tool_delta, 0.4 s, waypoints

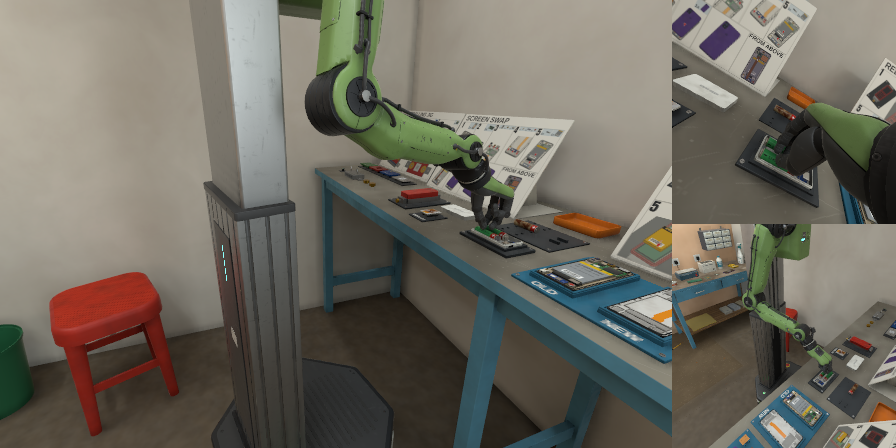R 352 274 742, 10 99 13, 93 -14 34, 0, tips 15 40 123, 24 54 125, 6 56 125, -10 41 62. Base. Camera 319, 0 35 94, 100 0 0

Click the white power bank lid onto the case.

R502502483500499499549t500471502i500527500m500524501r500499503 B500500500
